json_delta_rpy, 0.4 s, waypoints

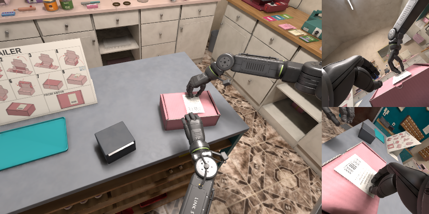R 607 -233 92, 1 0 -100, 56 83 0, 8, tips 12 30 104, 17 51 105, 3 50 105, -10 52 102, -23 53 91. L 490 -89 133, 68 -48 -56, -53 20 -82, 13, tips 12 -26 104, 17 -52 106, 4 -52 105, -10 -52 102, -23 -54 92. Base. Camera 254 295 685, 49 -45 -75, -63 -78 5

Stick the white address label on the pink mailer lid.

{"right": {"position": {"x": -24.5, "y": 11.1, "z": -5.0}, "rotation": {"roll": -0.2, "pitch": 0.3, "yaw": -0.1}, "grip": 0.16, "thumb": {"thumb_x": 0.4, "thumb_y": -3.6, "thumb_z": 1.0}, "index": {"index_x": 1.0, "index_y": 1.0, "index_z": 1.0}, "middle": {"middle_x": 0.8, "middle_y": 2.5, "middle_z": 1.1}, "ring": {"ring_x": 0.1, "ring_y": -1.0, "ring_z": -0.1}, "little": {"little_x": -0.1, "little_y": 0.6, "little_z": -0.3}}, "left": {"position": {"x": 0.7, "y": 0.1, "z": -0.4}, "rotation": {"roll": 0.3, "pitch": -0.2, "yaw": 0.1}, "thumb": {"thumb_x": -0.1, "thumb_y": 0.2, "thumb_z": 0.0}, "index": {"index_x": 0.1, "index_y": -0.6, "index_z": -0.4}, "middle": {"middle_x": 0.0, "middle_y": -0.2, "middle_z": -0.7}, "ring": {"ring_x": 0.0, "ring_y": -0.2, "ring_z": 0.1}, "little": {"little_x": 0.0, "little_y": -0.1, "little_z": 0.0}}, "base": {"forward": -0.2, "left": -0.2, "turn_left": 0.0}}
